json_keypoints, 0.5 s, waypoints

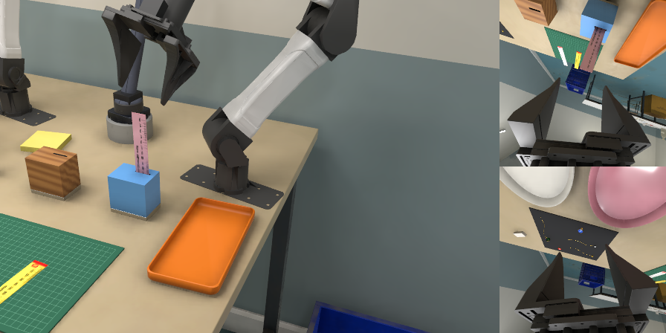R 335 -300 113, 44 -2 -90, -50 82 -27, 75. L 201 216 220, 64 -8 -76, -9 98 -19, 75. Camera 768 696 503, -78 -39 -49, -48 87 6
{"right": {"points": [282.3, -297.1, 220.6, 358.9, -338.9, 125.5, 311.1, -260.8, 100.1]}, "left": {"points": [123.5, 225.5, 311.5, 196.1, 262.1, 211.3, 205.0, 169.1, 228.8]}}

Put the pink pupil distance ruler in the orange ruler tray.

{"left": {"points": [102.9, 193.4, 256.8, 178.2, 248.5, 167.6, 192.7, 154.7, 172.5]}}
